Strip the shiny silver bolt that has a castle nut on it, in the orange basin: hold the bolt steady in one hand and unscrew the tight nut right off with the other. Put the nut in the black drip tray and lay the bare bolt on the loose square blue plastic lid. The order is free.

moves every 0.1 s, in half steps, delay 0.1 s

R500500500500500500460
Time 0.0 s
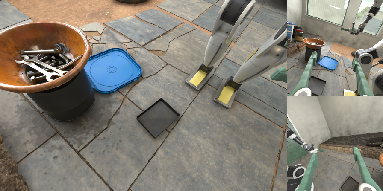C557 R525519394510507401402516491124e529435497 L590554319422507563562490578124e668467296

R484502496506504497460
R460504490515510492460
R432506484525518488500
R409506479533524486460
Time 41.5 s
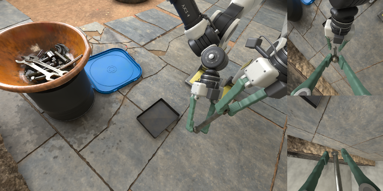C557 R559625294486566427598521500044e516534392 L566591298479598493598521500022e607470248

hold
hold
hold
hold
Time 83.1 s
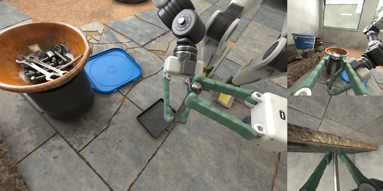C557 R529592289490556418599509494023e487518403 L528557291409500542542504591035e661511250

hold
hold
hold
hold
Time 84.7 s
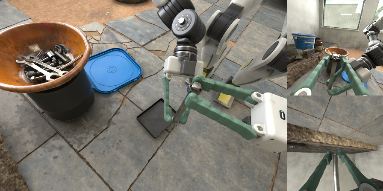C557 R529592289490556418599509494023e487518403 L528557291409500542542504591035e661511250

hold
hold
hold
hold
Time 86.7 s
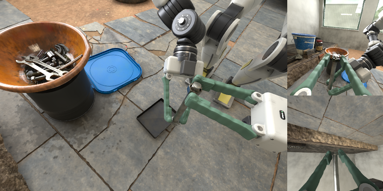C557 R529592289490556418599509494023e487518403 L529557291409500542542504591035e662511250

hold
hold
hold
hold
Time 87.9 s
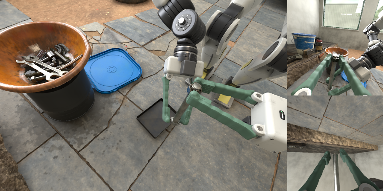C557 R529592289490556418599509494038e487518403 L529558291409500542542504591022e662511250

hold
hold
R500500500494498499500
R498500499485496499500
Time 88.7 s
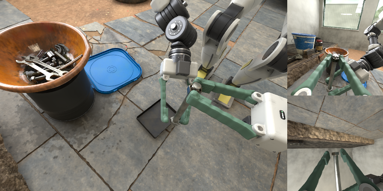C557 R529592288495541409600506497038e490521406 L529557291409500542542504591022e662511250

R501502498463490496500
R502500501463490496500
R502500501466490495500
R502500501466492495500
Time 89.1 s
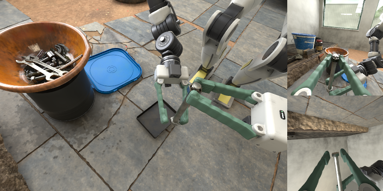C557 R529593288503515401600503503038e498528406 L529557291409500542542504591022e662511250

R502500501472494497500
R504500502480494499500
R500498500488498498500
R500500500496500500500
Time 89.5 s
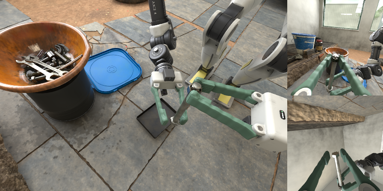C557 R529593288508497400600502508038e509533404 L529557291409500542542504591022e662511250

hold
R500500500500500500500
hold
R500500500
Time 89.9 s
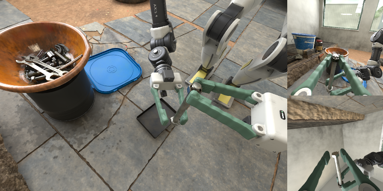C557 R529593288508496400600502508038e509534404 L529557291409500542542504591022e662511250

hold
hold
hold
hold
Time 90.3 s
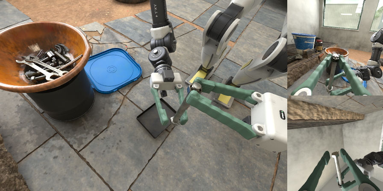C557 R529593288508496400600501508038e509534404 L529557291409500542542504591022e662511250

hold
hold
hold
hold
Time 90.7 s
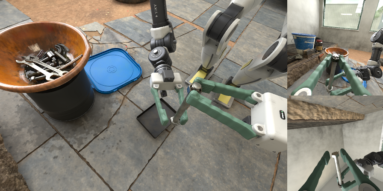C557 R529593288508496400600501508038e509534404 L529557291409500542542504591022e662511250

hold
hold
hold
hold
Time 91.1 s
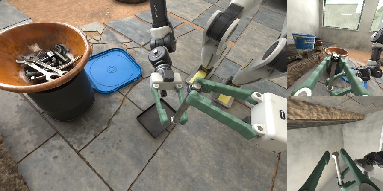C557 R529593288508496400600501508038e509534404 L529557291409500542542504591022e662511250

hold
hold
hold
hold
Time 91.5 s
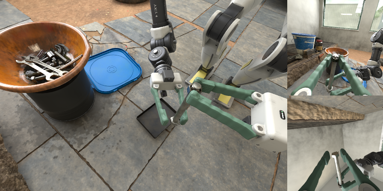C557 R529593288508496400600501508038e509534404 L529557291409500542542504591022e662511250

hold
hold
hold
hold
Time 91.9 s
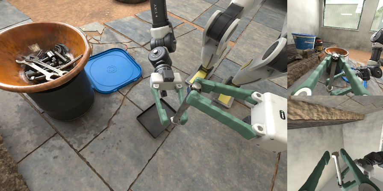C557 R529593288508496400600501508038e509534404 L529557291409500542542504591022e662511250

hold
hold
hold
hold
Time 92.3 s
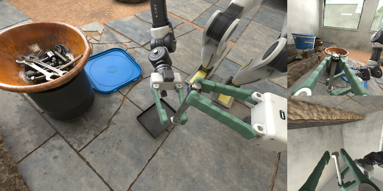C557 R529593288508496400600501508038e509534404 L529557291409500542542504591022e662511250

hold
hold
hold
hold
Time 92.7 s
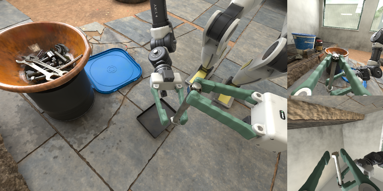C557 R529593288508496400600501508038e509534404 L529557291409500542542504591022e662511250

hold
hold
hold
hold
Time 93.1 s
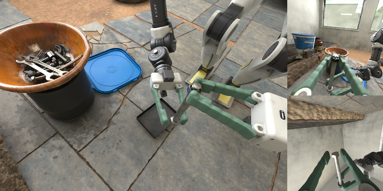C557 R529593288508496400600501508038e509534404 L529557291409500542542504591022e662511250

hold
hold
hold
hold
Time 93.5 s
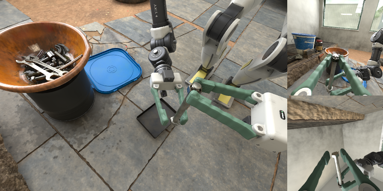C557 R529593288508496400600501508038e509534404 L529557291409500542542504591022e662511250

hold
hold
hold
hold
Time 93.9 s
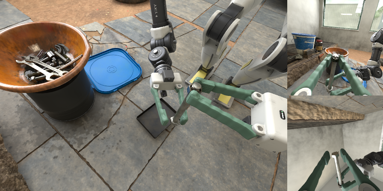C557 R529593288508496400600501508038e509534404 L529557291409500542542504591022e662511250

hold
hold
hold
hold
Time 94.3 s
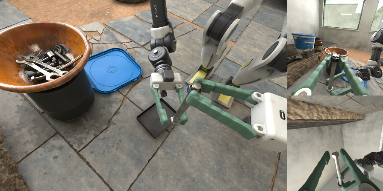C557 R529593288508496400600501508038e509534404 L529557291409500542542504591022e662511250

hold
hold
hold
hold
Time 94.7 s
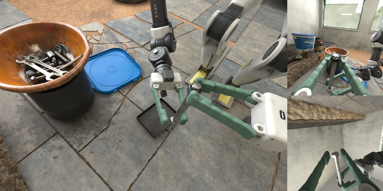C557 R529593288508496400600501508038e509534404 L529557291409500542542504591022e662511250

hold
hold
hold
hold
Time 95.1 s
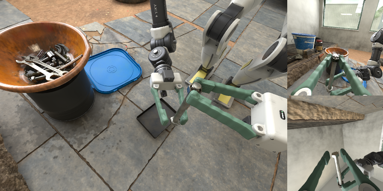C557 R529593288508496400600501508038e509534404 L529557291409500542542504591022e662511250

hold
hold
hold
hold
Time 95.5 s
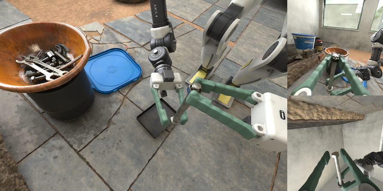C557 R529593288508496400600501508038e509534404 L529557291409500542542504591022e662511250

hold
hold
hold
hold
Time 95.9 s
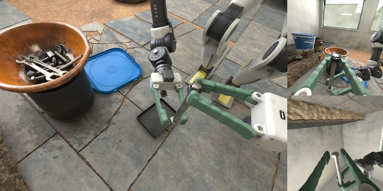C557 R529593288508496400600501508038e509534404 L529557291409500542542504591022e662511250

hold
hold
hold
hold
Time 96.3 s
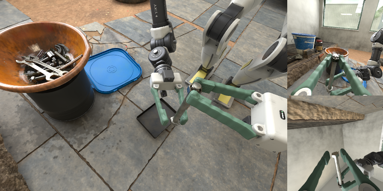C557 R529593288508496400600501508038e509534404 L529557291409500542542504591022e662511250

hold
hold
hold
hold
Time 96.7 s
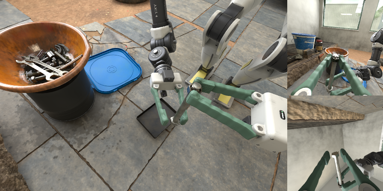C557 R529593288508496400600501508038e509534404 L529557291409500542542504591022e662511250

hold
hold
hold
hold
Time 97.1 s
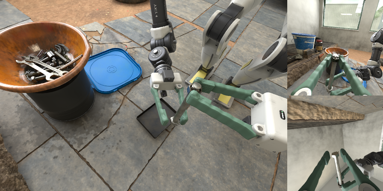C557 R529593288508496400600501508038e509534404 L529557291409500542542504591022e662511250

hold
hold
R502500501500500500462
hold
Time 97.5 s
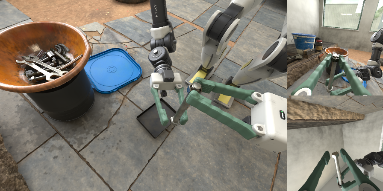C557 R529593288508496400600501508038e509534404 L529557291409500542542504591022e662511250

hold
hold
hold
hold
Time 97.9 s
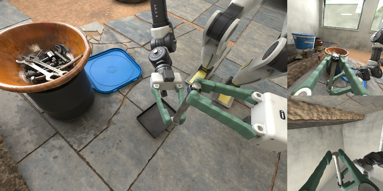C557 R529593288508496400600501508023e509534404 L529557291409500542542504591022e662511250

hold
hold
hold
hold
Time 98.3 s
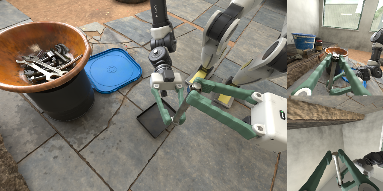C557 R529593288508496400600501508023e509534404 L529557291409500542542504591022e662511250

hold
L500498500500490500500
L500498500499478502500e517516516
R500500500 L501498498501472503500
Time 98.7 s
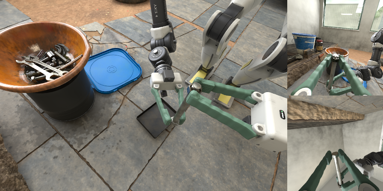C557 R529593288509496400600501509023e509534404 L528557291408500538538504592022e663513251

L501498498502472501500
L499500497502472501500
L500500500501470503500
L500498500501470503500
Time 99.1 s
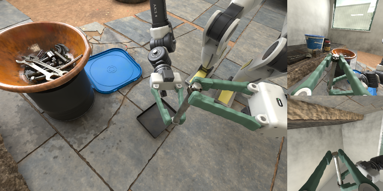C557 R530593288509496401600502509023e509533404 L528557291402499520520504598022e667518257

L501498498502470501500
L499498497502470501500
L500500500501470503500
L500498500501480503500
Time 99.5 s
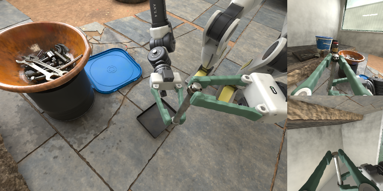C557 R530593289510496401600502510024e509533404 L528557291400498501501504600023e668525265

L500498500502490501500
hold
L500500500
hold
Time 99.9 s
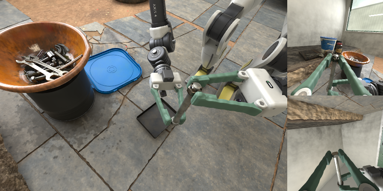C557 R530593288510496401599502510024e509533404 L529557291400498496496504600023e668526266

hold
hold
hold
hold
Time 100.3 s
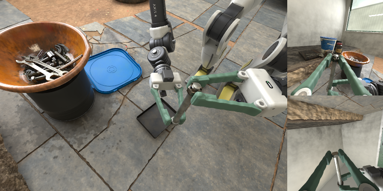C557 R530593289510496401599502510024e509533404 L529557291400498496496504600023e668526267

hold
hold
hold
hold
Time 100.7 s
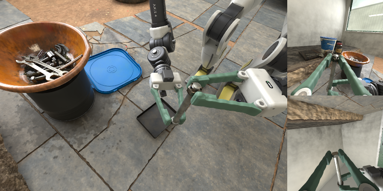C557 R530593288510496401599502510024e509533404 L529557291400498496496504600023e668526266

hold
hold
hold
hold
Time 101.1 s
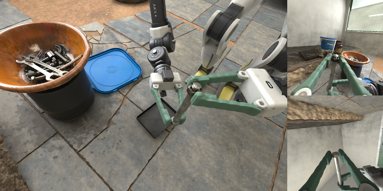C557 R530593288510496401599502510024e509533404 L529557291400498496496504600023e668526266

hold
hold
hold
hold
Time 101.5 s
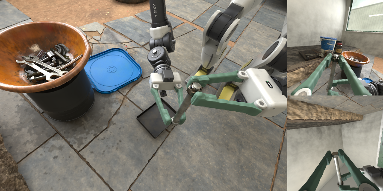C557 R530593288510496401599502510024e509533404 L529557291400498496496504600023e668526266

hold
hold
hold
hold
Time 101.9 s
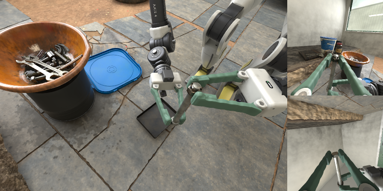C557 R530593288510496401599502510024e509533404 L529557291400498496496504600023e668526266

hold
hold
hold
hold
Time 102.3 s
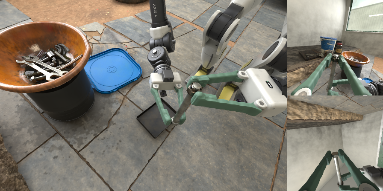C557 R530593288510496401599502510024e509533404 L529557291400498496496504600023e668526267

hold
hold
hold
hold
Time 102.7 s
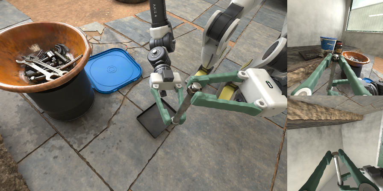C557 R530593288510496401599502510024e509533404 L529557291400498496496504600023e668526267

hold
hold
hold
hold
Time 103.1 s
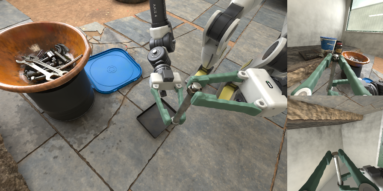C557 R530593288510496401600502510024e509533404 L529557291400498496496504600023e668526267

hold
hold
hold
hold
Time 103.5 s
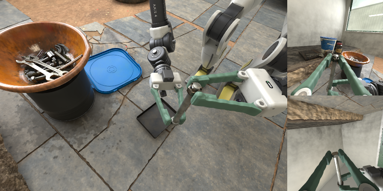C557 R530593288510496401600502510024e509533404 L529557291400498496496504600023e668526267

hold
hold
hold
hold
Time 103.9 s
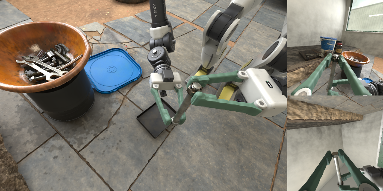C557 R530593288510496401600502510024e509533404 L529557291400498496496504600023e668526267

hold
hold
hold
hold
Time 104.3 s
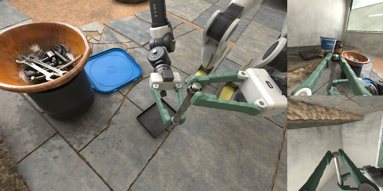C557 R530593288510496401600502510024e509533404 L529557291400498496496504600023e668526267

hold
hold
hold
hold
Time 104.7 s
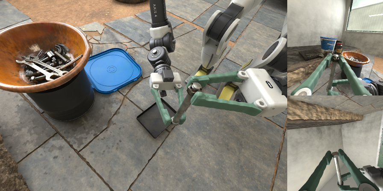C557 R530593288510496401600502510024e509533404 L529557291400498496496504600023e668526267

hold
hold
hold
hold
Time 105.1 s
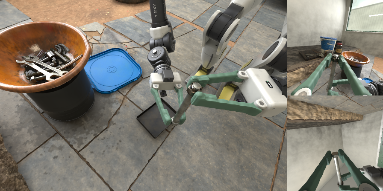C557 R530593288510496401600502510024e509533404 L529557291400498496496504600023e668526267

hold
hold
hold
hold
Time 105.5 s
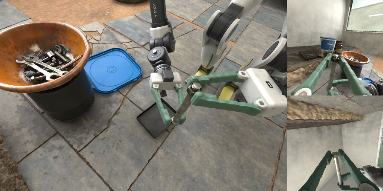C557 R530593288510496401600502510024e509533404 L529557291400498496496504600023e668526267

hold
hold
hold
hold
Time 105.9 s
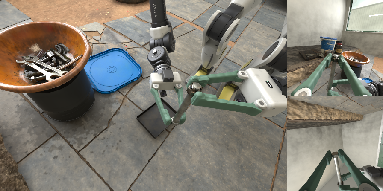C557 R530593288510496401600502510024e509533404 L529557291400498496496504600023e668526267

hold
hold
hold
hold
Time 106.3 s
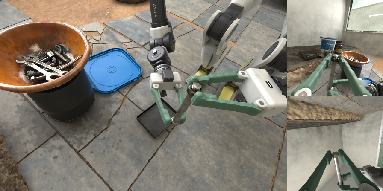C557 R530593288510496401600502510024e509533404 L529557291400498496496504600023e668526267

hold
L500498500500482500500
L501498498501468503500
L499498497501460503500e480546575
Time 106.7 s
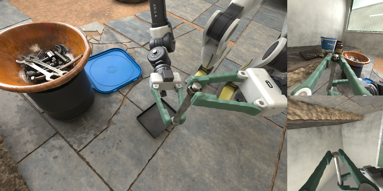C557 R530593288510496401599501510025e509533404 L529557291401498490490504599023e667529271

L500498496502462501500
L501500498502474501500
hold
hold
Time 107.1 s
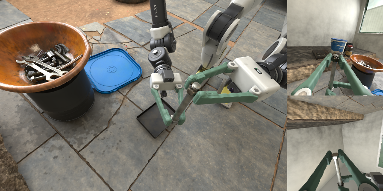C557 R529593288509496400600501509021e509534404 L529557291405497470470502595022e664535282

L499498497
hold
hold
hold
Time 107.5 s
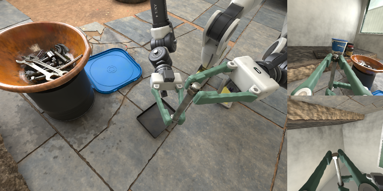C557 R529593288508496400600501508021e509534404 L529557291405497470470502595022e664535282

hold
hold
hold
hold
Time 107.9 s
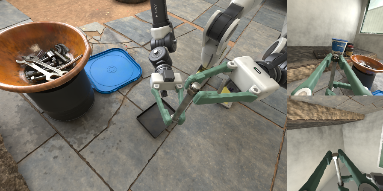C557 R529593288508496400600501508021e509534404 L529557291405497470470502595022e664535282

hold
hold
hold
hold
